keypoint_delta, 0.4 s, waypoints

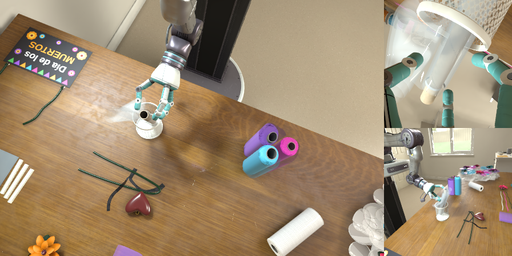R -53 631 258, -37 42 -83, 91 1 -40, 64, tips 0 -39 123, 33 19 123, -33 19 123. Camera 774, 8 94 32, 100 -8 0

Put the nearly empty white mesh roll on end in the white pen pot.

R506460511502530515510529512t500500500i501500500m498501500
